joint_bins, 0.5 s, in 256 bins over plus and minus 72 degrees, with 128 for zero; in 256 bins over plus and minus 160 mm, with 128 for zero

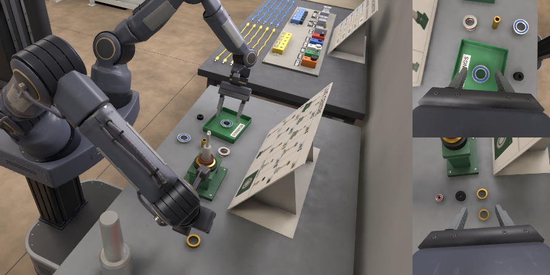R joints 4 46 -12 78 21 60 66, 554 -202 83, 0 50 -87, 100 0 0, 65. L joints 5 44 -32 91 35 61 40, 467 298 45, 0 -50 -87, -100 0 0, 65. Torso joints 482. Base. Camera 715 -659 747, -25 73 -64, 92 38 8

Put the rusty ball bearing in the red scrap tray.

112 117 129 146 128 119 141 150 128 128 128 128 128 128 128 151 128 128 128 128
